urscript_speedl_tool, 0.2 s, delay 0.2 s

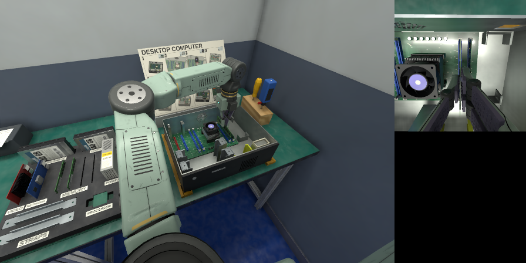R 124 468 544, 0 100 0, 93 0 37, 2. Base. Camera 513, 0 69 72, 100 0 0

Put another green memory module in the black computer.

speedl(in_tool([0.004, -0.003, 0.021, 0.00, 0.00, 0.00]), a=5)
rq_move(255)
set_base([0.000, 0.000, 0.00])
